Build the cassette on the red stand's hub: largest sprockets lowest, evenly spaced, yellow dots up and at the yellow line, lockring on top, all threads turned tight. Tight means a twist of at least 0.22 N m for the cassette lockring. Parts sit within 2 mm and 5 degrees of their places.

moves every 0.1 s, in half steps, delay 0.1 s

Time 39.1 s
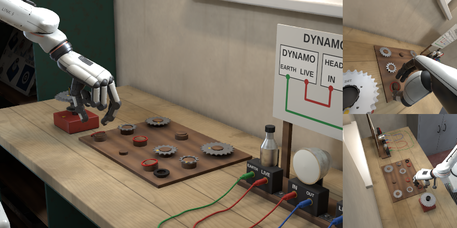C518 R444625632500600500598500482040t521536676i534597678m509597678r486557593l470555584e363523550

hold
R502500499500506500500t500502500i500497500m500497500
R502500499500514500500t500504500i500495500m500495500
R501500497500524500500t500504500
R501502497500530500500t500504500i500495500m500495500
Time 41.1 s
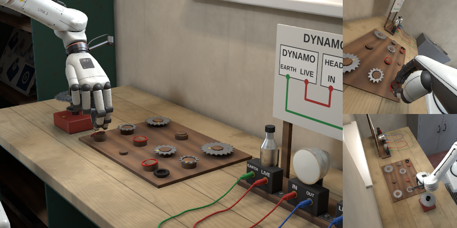C518 R446628632501600498544498410022t522544677i533588678m509588678r486557594l470555585e379528576

R499510498
R500506496
R502502492
R503498489
R503498489i501501500
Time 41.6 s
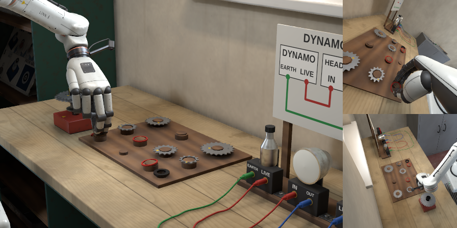C518 R446631631501600497543497410022t522544677i533587678m509588678r486557594l470555585e379529578

R505498488
R505498488
hold
hold
hold
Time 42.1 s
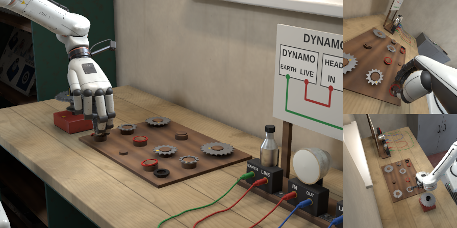C518 R447631629501600498544498410023t521544677i534588678m509588678r486557594l470555585e379528576

R498498501t500506500i500494500m500494500
R496496502
R496498505t500506500i499494500m500494500
R497500506t500502499i499498499m500499499
R497500506t500505499i499496499m500497499r500500498l500500499
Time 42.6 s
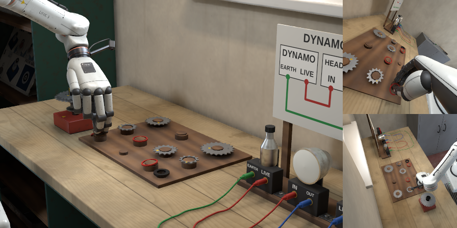C518 R447631630501600497544497410010t522551677i534582678m509582678r486557594l470555585e379528577

R498500508t500502500i500498500m500498500r499500500l501500500
R498500510t500501500i500499500m500499500
R497500511t500505498i500498499m500497499r500500498l500501498
R498500513t499500500i501500500m500499500r501500500l500501500
R499502512r500500501l500500501
